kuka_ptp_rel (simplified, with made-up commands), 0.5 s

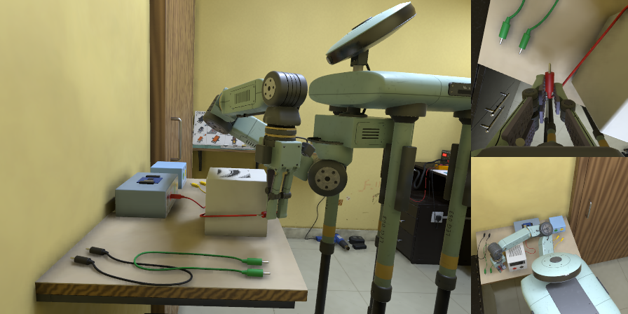R joints 30 114 -63 122 -56 98 -89, 488 220 90, 2 0 -100, 17 -99 1, 11. Torso joints 592. Base. Camera 747 804 307, -28 -95 -17, -96 27 4

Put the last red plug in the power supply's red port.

PTP_REL {A1 8.79, A2 -4.29, A3 10.76, A4 16.83, A5 6.43, A6 -0.39, A7 29.98}
GRIP(0.1)
